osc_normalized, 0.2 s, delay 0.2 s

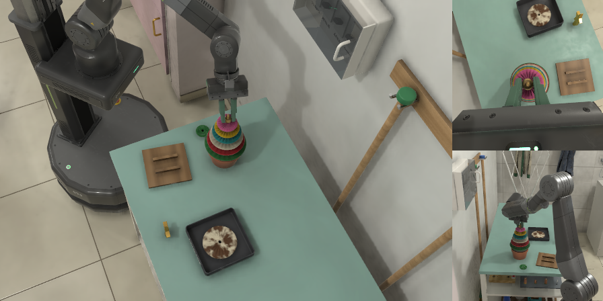R 613 -129 234, 26 -37 -89, -82 -57 0, 19. Base. Camera 887 -887 1454, -17 47 -87, 91 42 5

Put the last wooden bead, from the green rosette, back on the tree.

[0.000, 0.000, -0.003, 0.000, 0.000, 0.000, 0.34, 0.000, 0.000, 0.000]
